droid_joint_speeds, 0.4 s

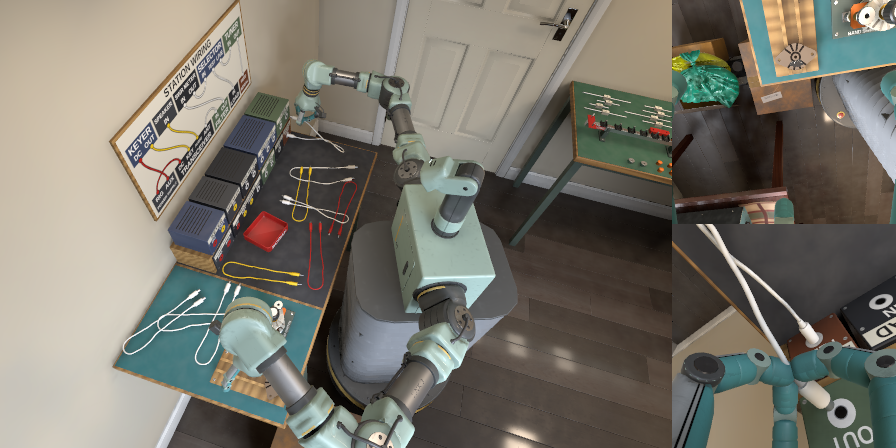R joints 55 93 -54 78 119 -95 9, 362 -701 110, 19 -7 -98, 98 10 19, 0, tips 0 0 131, 10 8 131, -8 6 131. L joints 121 48 -93 97 -118 136 -90, 458 280 310, 0 0 -100, 0 -100 0, 142, tips 0 82 147, 71 -41 147, -71 -41 147. Torso joints 260. Base. Camera 359 513 1190, -8 -56 -83, -100 6 5

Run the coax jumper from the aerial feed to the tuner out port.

[0.03, -0.06, 0.05, -0.04, -0.01, -0.10, 0.05, 1.00, 0.000, 0.000, 0.000, 0.000, 0.000, 0.000, 0.000, 0.000, 0.000, 0.00, 0.00, 0.00, 0.00, 0.00, 0.00, 0.00, 0.00, 0.000, 0.000, 0.000, 0.000, 0.000, 0.000, 0.000, 0.000, 0.000, 0.000, 0.000, 0.000, 0.000]
